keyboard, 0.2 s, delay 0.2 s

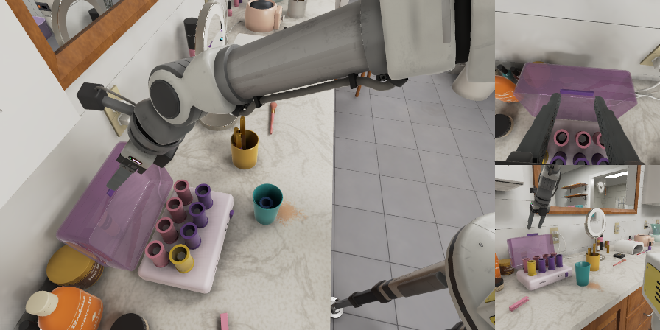R -213 366 270, -61 78 13, 21 0 98, 47. Camera 1484, 1 79 61, 100 -1 0

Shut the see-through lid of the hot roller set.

> a6 f7 w1 z24
